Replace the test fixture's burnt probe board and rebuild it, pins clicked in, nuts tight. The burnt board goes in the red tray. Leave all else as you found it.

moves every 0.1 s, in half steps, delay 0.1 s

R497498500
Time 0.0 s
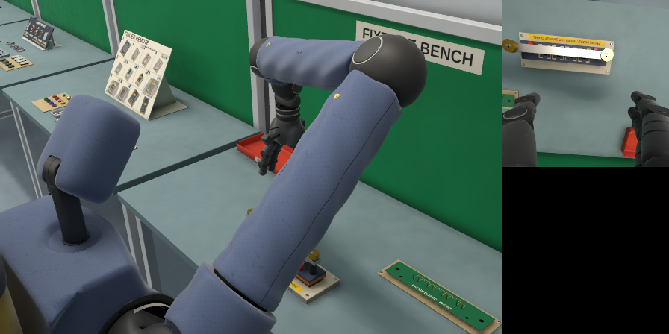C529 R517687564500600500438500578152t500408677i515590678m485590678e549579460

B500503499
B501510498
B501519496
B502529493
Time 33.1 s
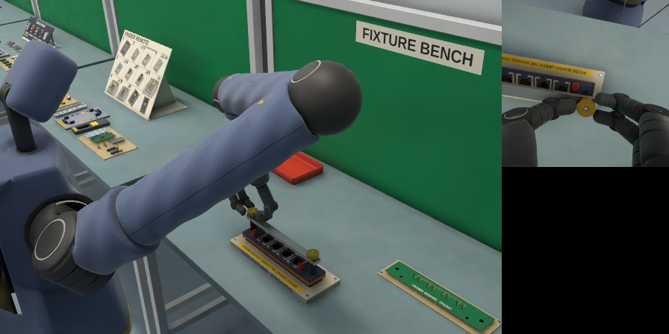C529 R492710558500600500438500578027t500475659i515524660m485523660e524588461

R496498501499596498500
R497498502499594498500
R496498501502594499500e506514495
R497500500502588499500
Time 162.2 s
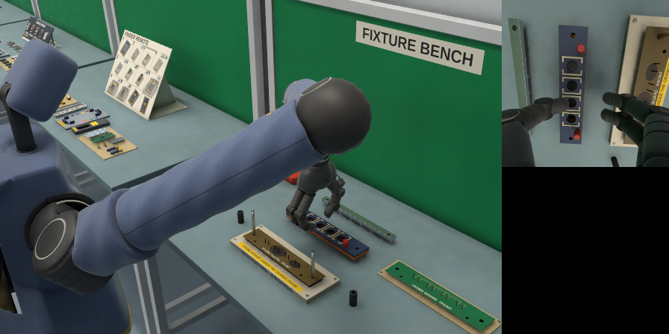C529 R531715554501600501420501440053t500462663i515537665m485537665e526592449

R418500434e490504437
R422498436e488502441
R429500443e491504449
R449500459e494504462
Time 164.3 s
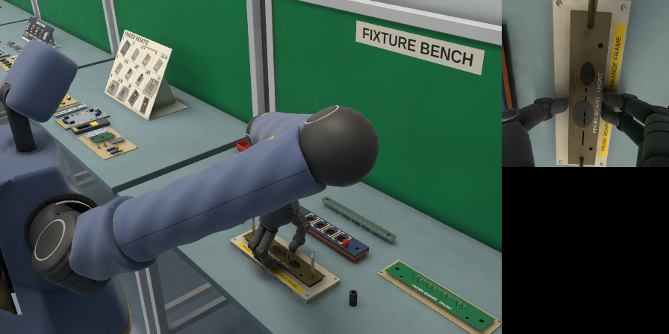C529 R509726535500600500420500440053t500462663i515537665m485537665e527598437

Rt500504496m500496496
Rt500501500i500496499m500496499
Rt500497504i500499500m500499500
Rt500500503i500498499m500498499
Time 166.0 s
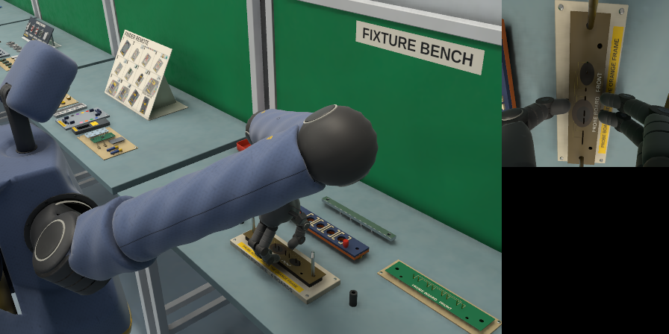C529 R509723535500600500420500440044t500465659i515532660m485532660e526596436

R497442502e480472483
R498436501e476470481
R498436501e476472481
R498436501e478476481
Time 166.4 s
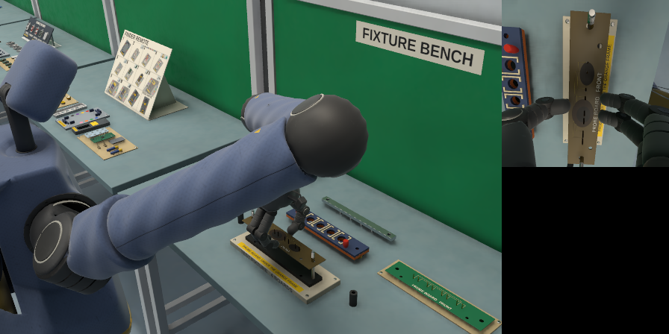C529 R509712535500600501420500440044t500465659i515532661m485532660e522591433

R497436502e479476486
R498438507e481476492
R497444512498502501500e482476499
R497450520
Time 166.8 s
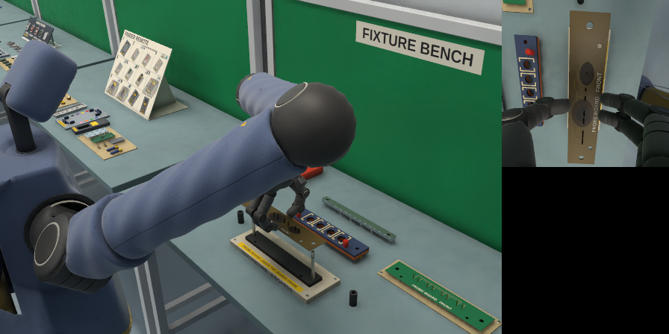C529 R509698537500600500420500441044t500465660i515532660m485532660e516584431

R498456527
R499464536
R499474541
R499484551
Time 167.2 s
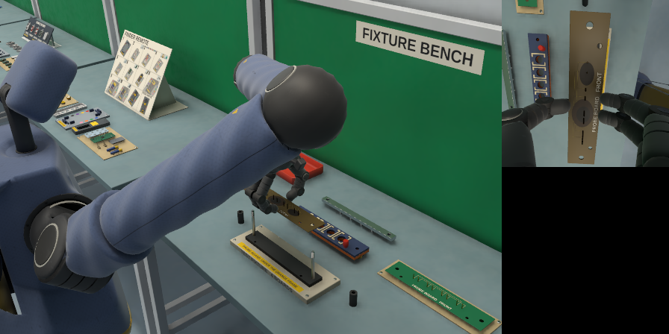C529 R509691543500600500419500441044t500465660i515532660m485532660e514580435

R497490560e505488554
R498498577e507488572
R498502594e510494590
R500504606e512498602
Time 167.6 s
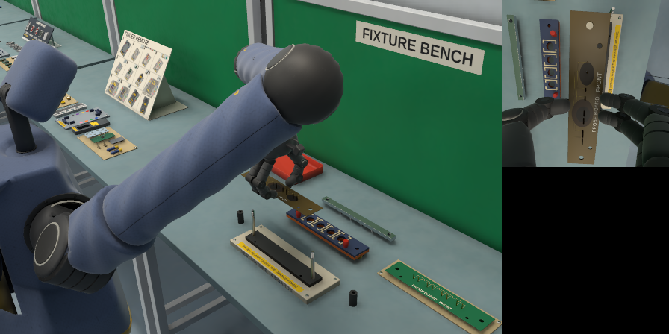C529 R510690560499600500419499441044t500465660i515532660m485532660e515576454

R499504611502502499500e507500605
R499504614e504504608
R500504616e501508607
R500504616e495510606
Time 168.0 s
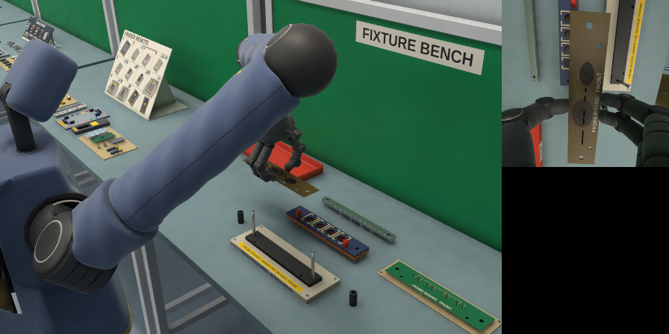C529 R510691584499600499419499442044t500465660i515532660m485532660e515576478

R500504616e492512606
R500504616e488514604
R501504614e484516605
R500506613e480520606
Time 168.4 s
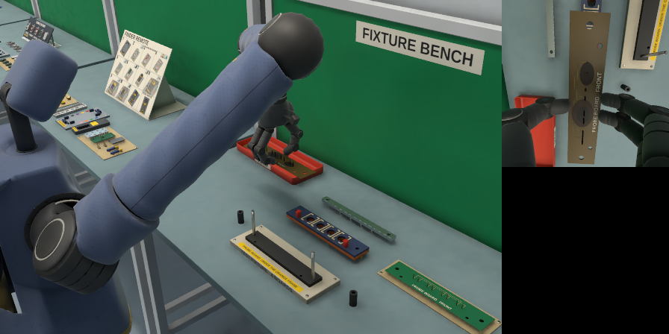C529 R511693609499600499419499442044t500465660i515532660m485532660e512578502

R500504616e474520605
R500504616
R500502616
R501502614502502499500
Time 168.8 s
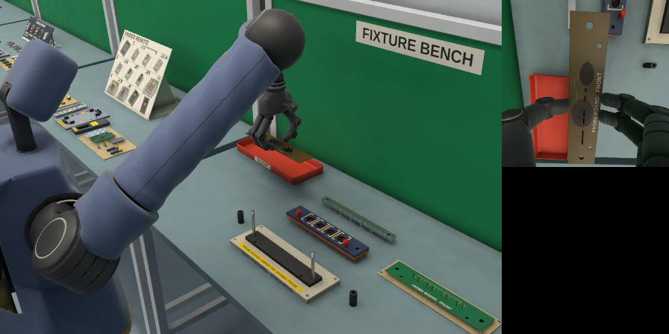C529 R511694634499600499419499442044t500465660i515531660m485532660e505582526

R502504612
R501504604
R498506594
R499508578
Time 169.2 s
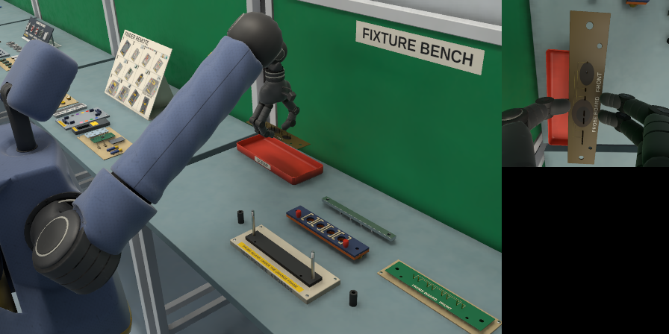C529 R512696657499600499418498442044t500465660i515531660m485532660e494590548

R501510562
R501518547
R502524539
R501532532e488532534
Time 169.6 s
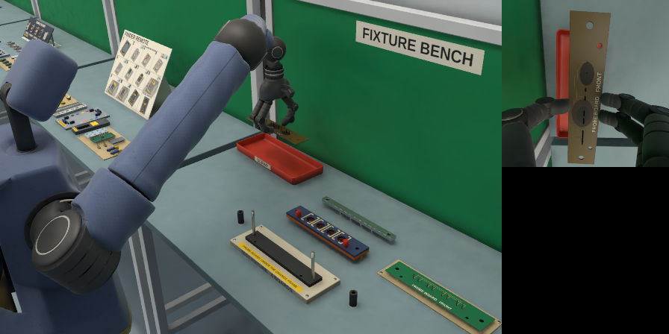C529 R512700668499600499418499442044t500465660i515531660m485532660e488596559

R498540527502502499500e493534530
R498548517
R498550511
R498544504
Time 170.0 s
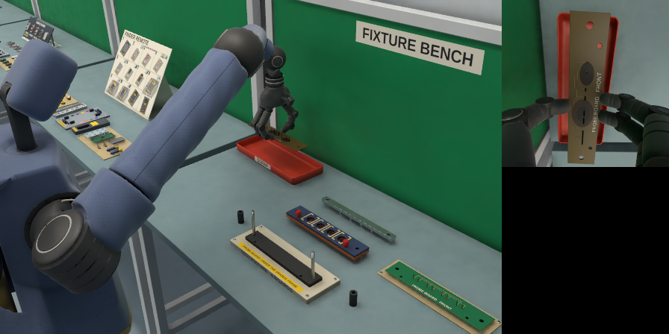C529 R512711673499600499418499443044t500465660i515531660m485532660e488603564

R497530500
R499514498
R499502498
hold
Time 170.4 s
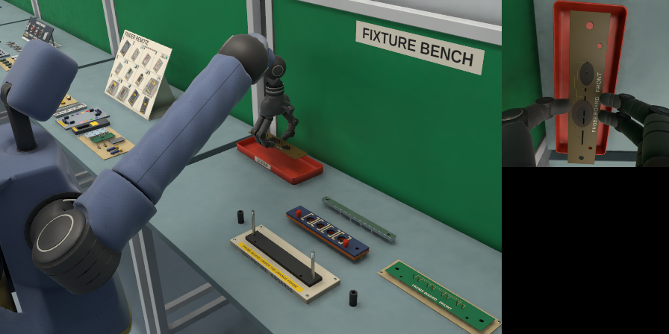C529 R512715673500600500418500443044t500465660i515531660m485532660e490605564

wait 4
R498498497
hold
hold
hold
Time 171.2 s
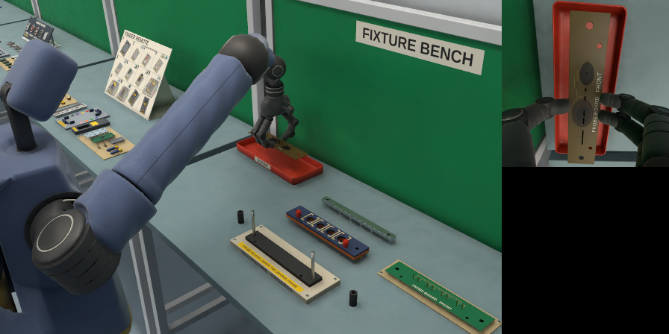C529 R512715672500600500418500443044t500465660i515531660m485532660e490605564

R503508500
R504520502
R501534502
R500540500502502499500
R499538498
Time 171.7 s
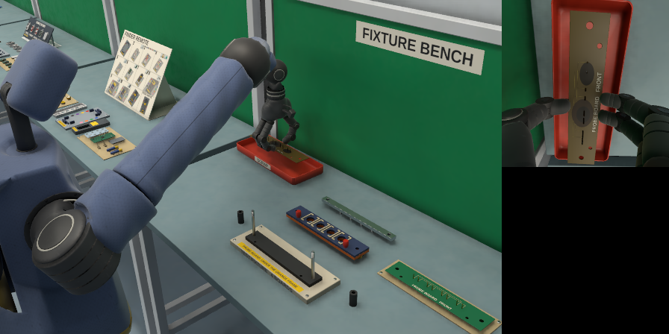C529 R513720673499600500418499443044t500465660i515531660m485532660e491608565

R499528498
R497512500
Rm500496498
hold
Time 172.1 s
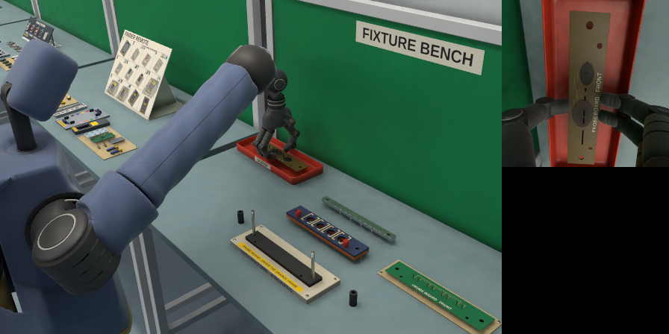C529 R513726673500600500417500444044t500465660i515531660m485532660e493612565

hold
Rt500502499i500499500m500497499
Rt500501500m500499500
Rt500499501i500501500m500501500
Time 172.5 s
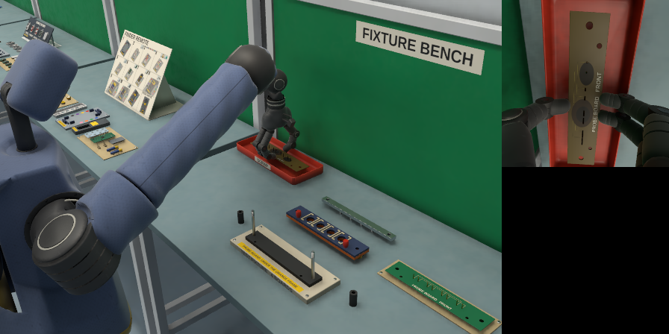C529 R513726673500600500417500444044t500465660i515531660m485531660e493612565

Rt500498503i500503500m500503500
Rt500496506i500504501m500504501
Rt500498503i500506504m500505504
Rt500499500m500504504
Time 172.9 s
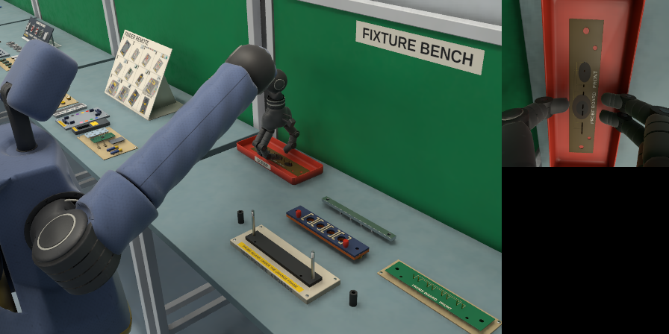C529 R513726673500600500417500444050t500462664i515534661m485534661e493612565

Rt500500498
R499496498
R499482498
R499464498
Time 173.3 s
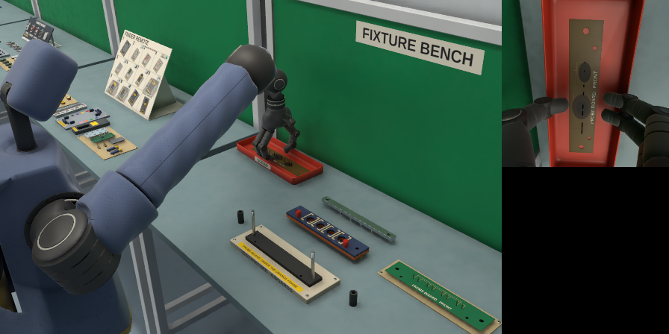C529 R513726673500600500417500444053t500462663i515538664m485538664e493612565

R499444498
R499432496
R503430488
R507438482
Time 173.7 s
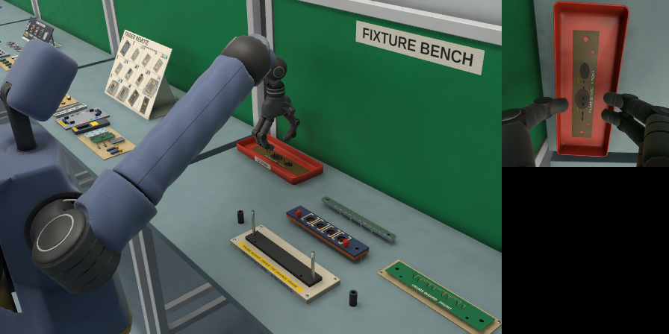C529 R513712672500600501417500444053t500462663i515538664m485538664e491604562

R512446476
R513452468
R515460461e507470472
R521468454
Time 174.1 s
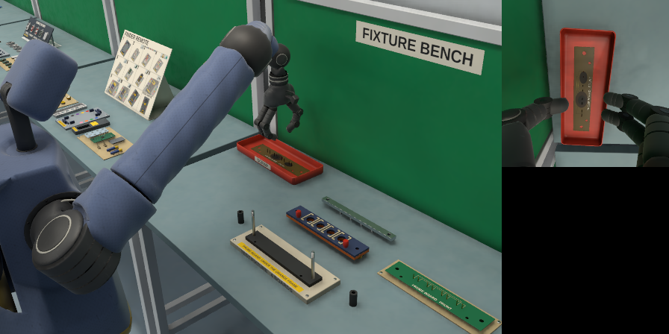C529 R517702665500600501417500444054t500462663i515538664m485538664e492596556

R523476445498498501500
R527484437
R536488422
R545492403
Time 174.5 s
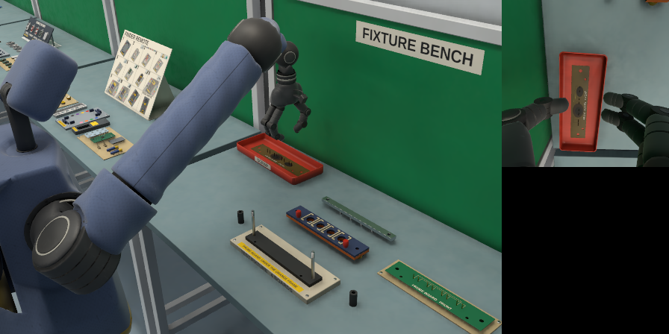C529 R523699652500600500418500443054t500462663i515538664m485538664e499591543

R550494390
R553494385e548480401
R553492385499498498500
R551490386
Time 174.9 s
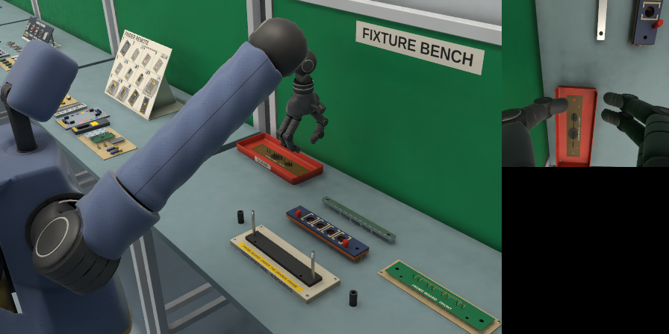C529 R535698627500600501418501443054t500462663i515538664m485538664e510585520

R553494385
R556494385
R553494385498500501500e524490406
R551492386e518490408
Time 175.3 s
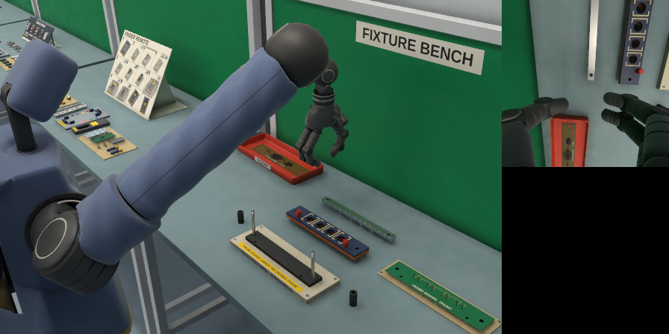C529 R545697605500600501418501442054t500462663i515538664m485538664e516584503

R551490386e516494408
R553492385e512498410
R554494386e509498413
R553494385497498500500
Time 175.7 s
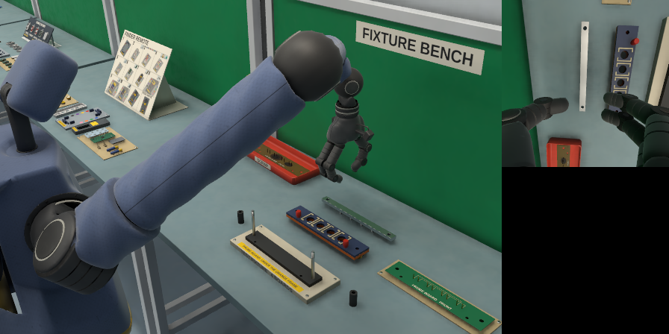C529 R559696577500600501418500442054t500462663i515538664m485538664e520581475

R553492387e518522408
R551492389e520532407
R553494385e511524412
R553492385e498512418
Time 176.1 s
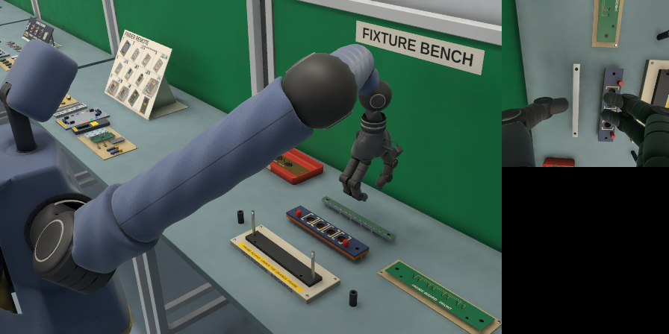C529 R571696552500600501419500441054t500462663i515538664m485538664e522585454

R553490387e494508426
R553490387e491510429
R553492387e492510433
R551494391499498498500e491512439
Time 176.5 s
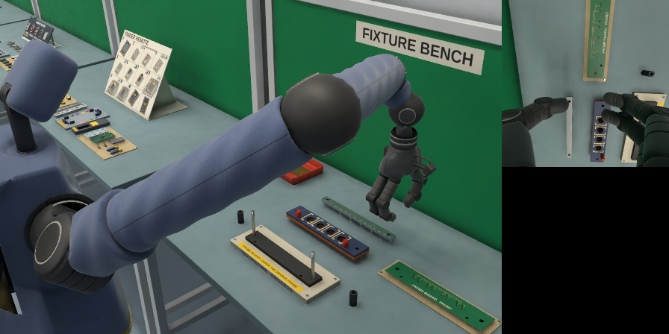C529 R582695527500600501419500441054t500462663i515538664m485538664e520587438

R544494406e493510450
R535500423e496512465
R527506439
R523514447
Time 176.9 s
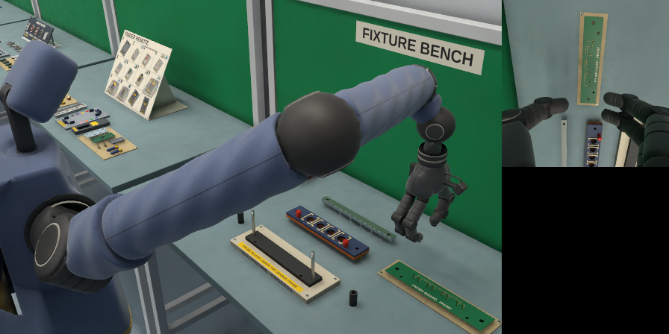C529 R591695509500600501420500441054t500462663i515538664m485538664e518589428

R519522456
R517530462
R513540470
R509548478500498500500e524550479
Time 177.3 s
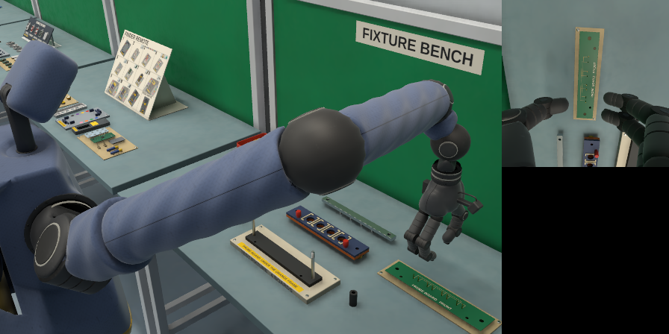C529 R595702500500600500420500441054t500462663i515538664m485538664e519593423

R504556485e527556479
R503560490
R500550497
R497536500
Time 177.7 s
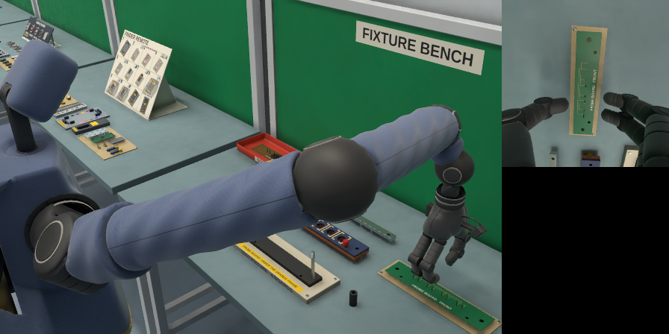C529 R597715498500600500420500440054t500462663i515538664m485538664e524602420

R496518501
hold
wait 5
R497496502
hold
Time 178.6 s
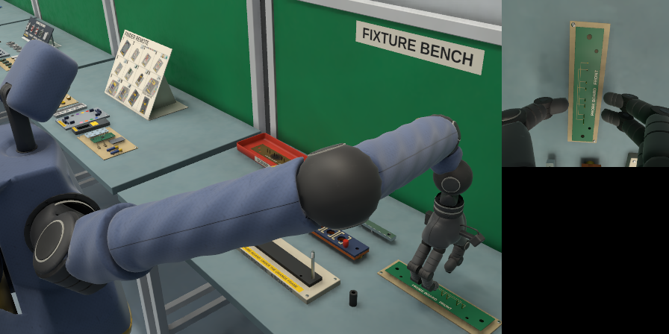C529 R596718498500600500420500440054t500462663i515538664m485538664e524604419

hold
hold
R500508497e510524497
R502522496e517542492
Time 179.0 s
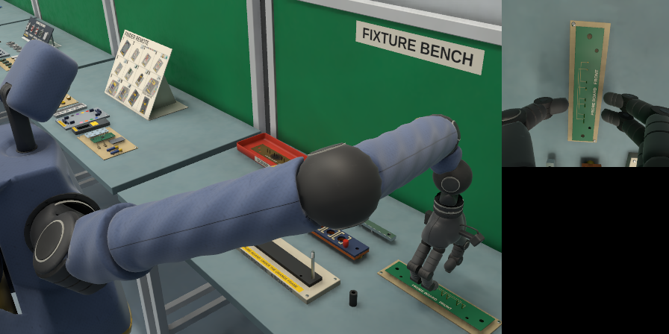C529 R596718498500600500420500440054t500462663i515538664m485538664e525605419

R502538496e518544494
R499544498500502500500
R496540501
R496530501
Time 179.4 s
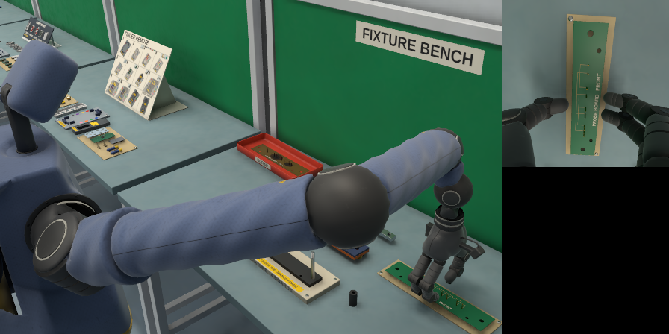C529 R597728497499600500420500441054t500462663i515538664m485538664e527612418

R497516500
hold
hold
hold
R497496502t500506496i500494496m500495496
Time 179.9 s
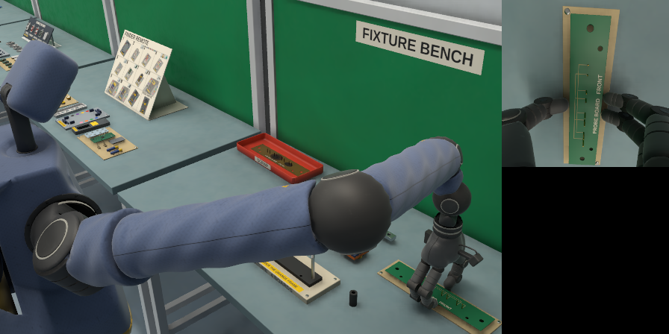C529 R597730497500600500420500441054t500462663i515538664m485538664e528613417

hold
Rt500504497m500495497
Rt500500499i500497499m500496499
Rt500498501i500499499m500499499
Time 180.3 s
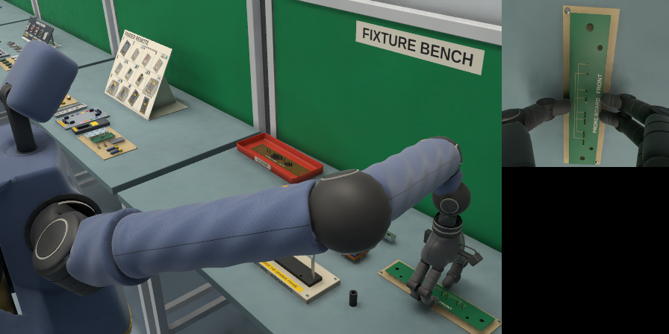C529 R597730497500600500420500441044t500467659i515533661m485533661e528613418

Rt500498503i500498499m500498499
Rt500500502i500497499m500498499
Rm500498499
Rt500502498i500497499m500497499
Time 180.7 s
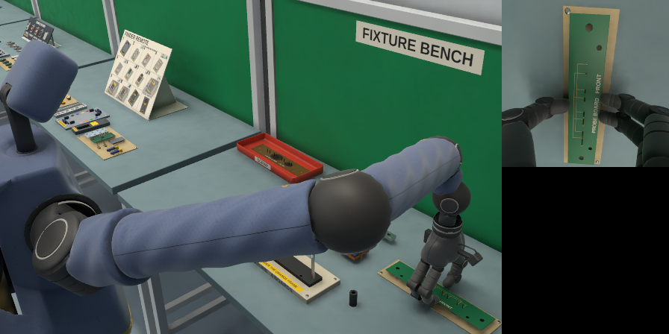C529 R597730497500600500420500441045t500464661i515531660m485532660e528613417

hold
hold
Rt500501500i500499500m500499500
Rt500500501i500501500m500501500
Rt500498503i500502500m500502500
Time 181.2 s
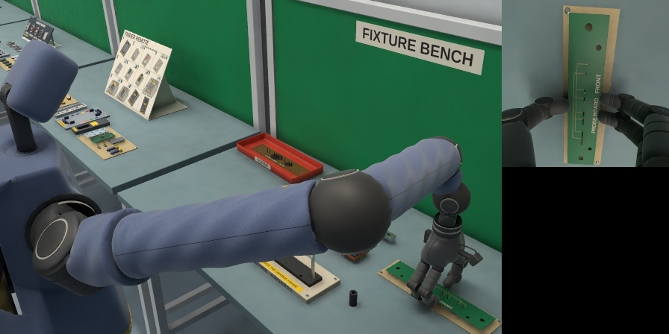C529 R597730497500600500420500441044t500464660i515531660m485531660e528613417

Rt500497505i500503500m500503501
Rt500496506i500504502m500504502
hold
hold
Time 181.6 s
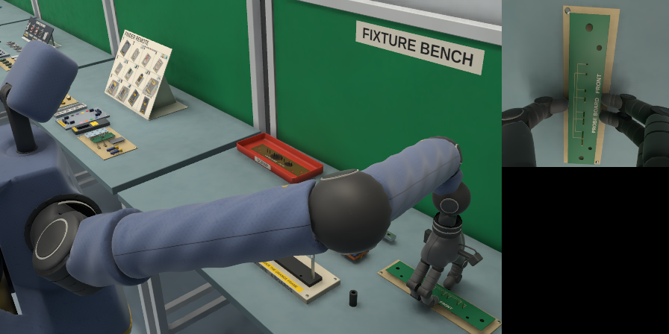C529 R597730497500600500420500441051t500461666i515534661m485534661e528613417

hold
Rt500499500
Rt500500499
Rt500500498
R498500501t500501497
